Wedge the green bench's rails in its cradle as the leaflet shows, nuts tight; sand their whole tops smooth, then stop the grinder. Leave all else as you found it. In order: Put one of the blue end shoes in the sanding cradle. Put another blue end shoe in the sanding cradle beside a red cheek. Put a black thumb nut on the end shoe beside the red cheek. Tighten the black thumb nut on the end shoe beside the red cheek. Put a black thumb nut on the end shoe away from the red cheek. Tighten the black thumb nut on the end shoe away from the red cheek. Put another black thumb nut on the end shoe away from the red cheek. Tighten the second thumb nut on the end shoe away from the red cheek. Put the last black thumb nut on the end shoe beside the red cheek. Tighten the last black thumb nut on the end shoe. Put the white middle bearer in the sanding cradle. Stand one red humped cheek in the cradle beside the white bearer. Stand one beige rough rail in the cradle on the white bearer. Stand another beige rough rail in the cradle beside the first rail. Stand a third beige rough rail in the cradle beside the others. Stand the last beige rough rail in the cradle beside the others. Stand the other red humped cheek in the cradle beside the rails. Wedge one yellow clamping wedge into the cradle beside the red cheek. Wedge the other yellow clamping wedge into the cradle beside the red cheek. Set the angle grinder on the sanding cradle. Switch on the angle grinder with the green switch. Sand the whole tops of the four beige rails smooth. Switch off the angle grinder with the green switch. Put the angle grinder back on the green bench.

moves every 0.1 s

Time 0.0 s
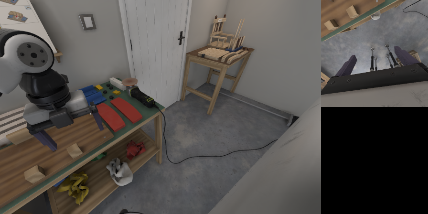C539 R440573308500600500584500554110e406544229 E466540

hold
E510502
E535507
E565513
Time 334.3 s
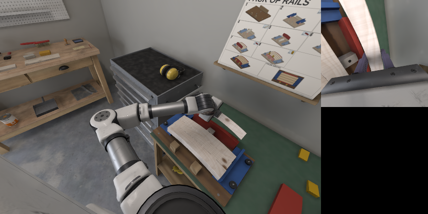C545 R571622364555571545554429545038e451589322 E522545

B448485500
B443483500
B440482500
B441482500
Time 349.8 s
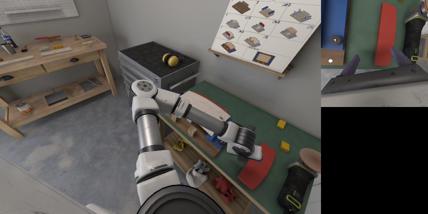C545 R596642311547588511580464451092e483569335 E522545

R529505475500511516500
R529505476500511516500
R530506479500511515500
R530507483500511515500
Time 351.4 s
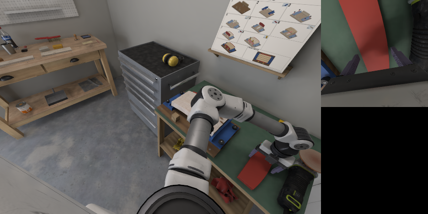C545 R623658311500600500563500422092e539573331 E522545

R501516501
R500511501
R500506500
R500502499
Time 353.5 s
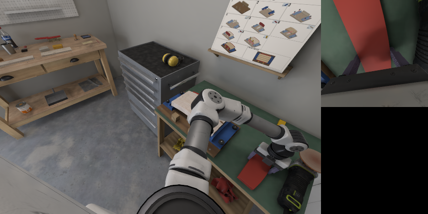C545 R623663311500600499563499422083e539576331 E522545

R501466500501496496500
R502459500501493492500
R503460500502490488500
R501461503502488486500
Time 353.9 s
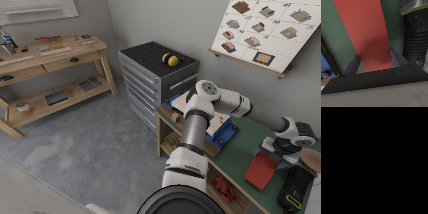C545 R624648311512599502570493429083e532567333 E522545

R498461504501488485500
R491464508500489485500
R484468512500489485500
R477476517500489485500
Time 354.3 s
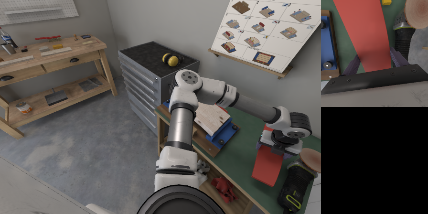C545 R620632315533594507578477443083e515559335 E522545

R471484520500489485500
R467491522499489485500
R466495522499489484500e436517496
R465497522499490484500
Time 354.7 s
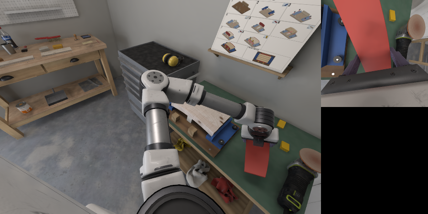C545 R607628324552584514579458456083e489562335 E522545

R465497523499490485500
R464497524499490485500
R463497524499489484500
R462497524499489484500
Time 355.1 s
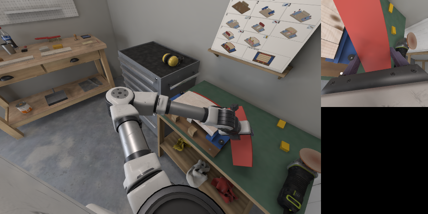C545 R591627335568570522573439469083e461573327 E522545

R463497524499489485500
R463497524500490485500
R463497525500490484500
R462497524499489484500
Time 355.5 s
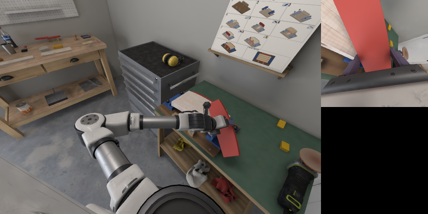C545 R577626344577555531562425479083e440588310 E522545

R463497524499489485500
R464496523499490485500
R464496523499490484500
R464496523499490484500
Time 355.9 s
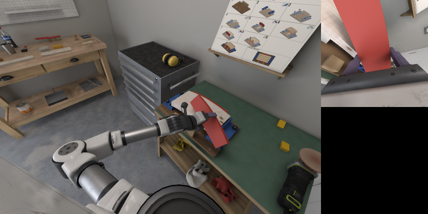C545 R561624355582537543546412489083e428600292 E522545

R465497522499490484500
R466497521499490484500
R466498521499491483500
R468504520499492483500
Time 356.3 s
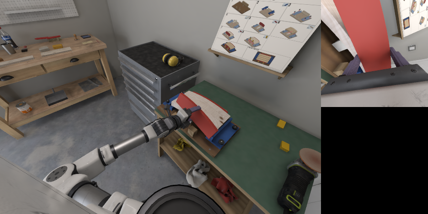C545 R544623366581515556521402497083e424608278 E522545

R472511517499492484500
R482521511499494487500
R492526505499496491500
R498518502500498495500
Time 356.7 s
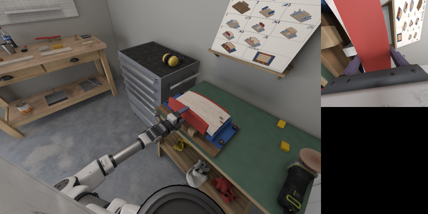C545 R535631371577501563501400500083e426617271 E522545

R500506500
hold
hold
hold
R500501500
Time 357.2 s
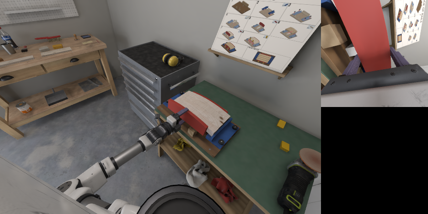C545 R535633371577500564500400500083e427618271 E522545

R500504501
R500505501
R500505500
R499505500
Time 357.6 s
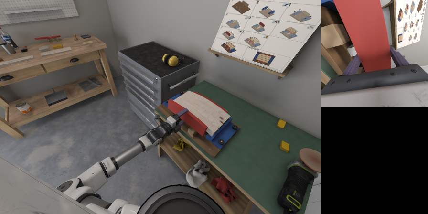C545 R535635372577499564500400499083e427619271 E522545

R500505500
R500505500
R500505500
R500504500
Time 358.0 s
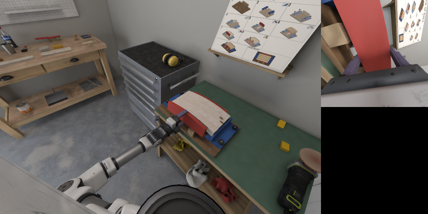C545 R535637372577500564500400499083e427619271 E522545

R500504500
hold
hold
R500500500
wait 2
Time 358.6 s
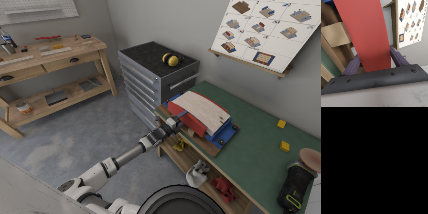C545 R535638372577499564500400500083e427619271 E522545

hold
hold
hold
R500500500500500500515
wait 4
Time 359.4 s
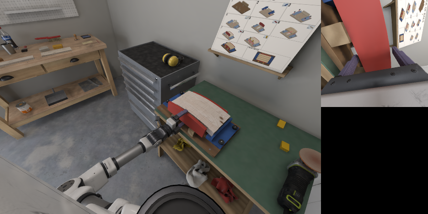C545 R535638372577499564500400500098e427619271 E522545

hold
R495499494
R487497483
R486493474499500501500
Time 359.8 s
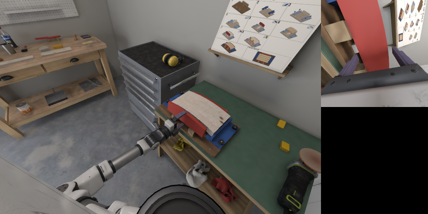C545 R532638368577499564500400500098e425617268 E522545

R494487473497500504500
R503485480494500507500
R505487491491500511500
R503491499489501513500
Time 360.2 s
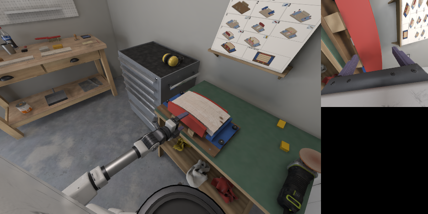C545 R532632360576516563513401510098e422615260 E522545

R501492502488501513500
R502492503488500514500
R502492503489500514500
R501492504489500514500
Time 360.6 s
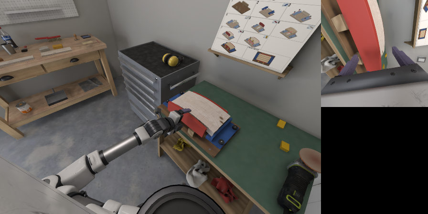C545 R533628361570542557533409527098e420605269 E522545

R500492504489500514500
R500492504489500513460
R500492504488500513460
R500492504488500514460
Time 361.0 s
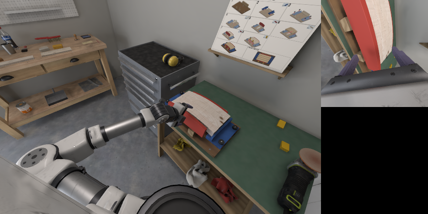C545 R533625363559565548550424541098e421586284 E522545

R499492505489500514500
R499492505489500514460
R500492504489500514460
R500491504489500514500
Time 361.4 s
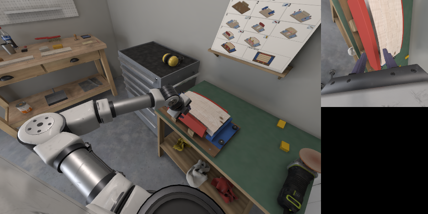C545 R533621365543583536564444552041e428567296 E522545

R499491505489500513500
R499491505488500513500
R500491505488500514500
R500492506489500514500
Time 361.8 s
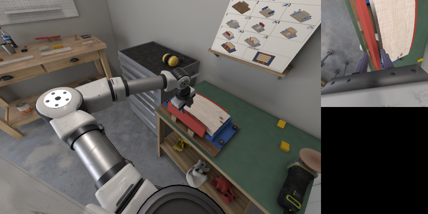C545 R533617367525595520573468560037e439556307 E522545

R500493506489500514500
R501496506489500514500
R502502505489500514500
R503511505490500512500
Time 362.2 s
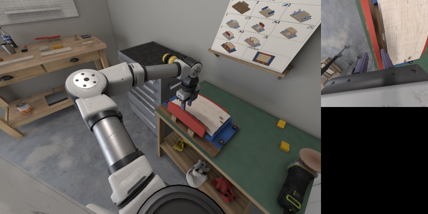C544 R533616369507600506577491563037e453549317 E522545

R505521505494500507500
R504522504498500503500
R502513502
hold
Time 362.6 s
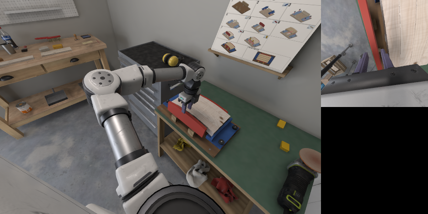C545 R535624370500600500577500563037e459552322 E522545

hold
R500509500500499500500
R500519501
R501521501
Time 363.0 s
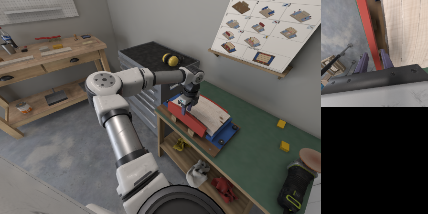C545 R535629370500600500577500564037e459554323 E522545

R500515500
R500507499
hold
R500501500
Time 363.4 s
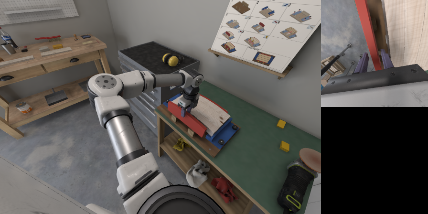C545 R535632370500600500577500564037e459556323 E522545

R500500500500500500464
R500500500
hold
hold
hold
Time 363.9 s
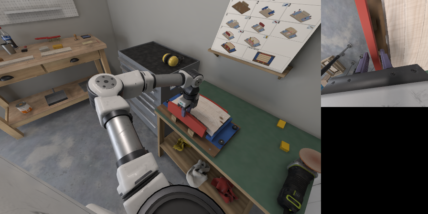C545 R535632370500600500577500564033e459556323 E522545

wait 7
R500501501
hold
hold
R504495503503500497500
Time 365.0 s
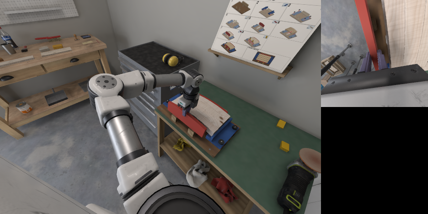C544 R535632371500600500577500564018e459556323 E522545

R508491507505500494500
R511491510506500493500
R513494511506501493500
R510497507
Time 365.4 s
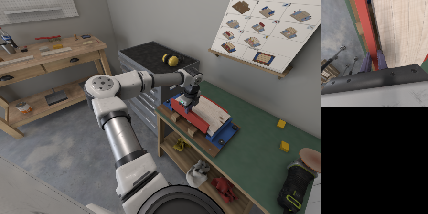C545 R539629374509599507576489563018e458557322 E522545

R504499503501500498500
hold
hold
hold
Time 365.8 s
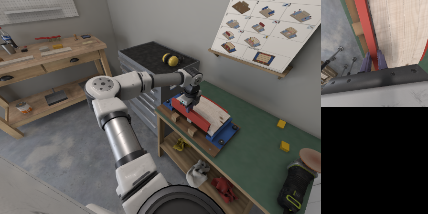C545 R540629375512599509576485563018e458557322 E522545

R500502499
R499504499
R499505499
R500505499
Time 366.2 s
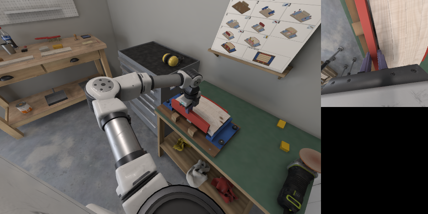C545 R540631375511599509576486563018e457558322 E522545

R500505499
R500504500
R500504500
R500504500
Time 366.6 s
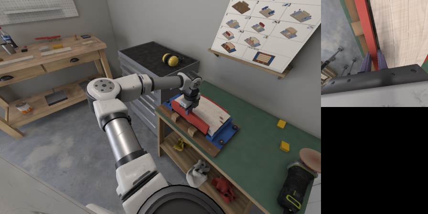C545 R540633375511599509576486563018e457559323 E522545

R500505500
R500505500
R500505500
R500504500
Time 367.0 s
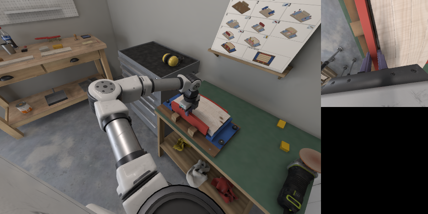C545 R540636375512599509576486563018e457560323 E522545

R500504500
R500504500
R500505500
R500505500
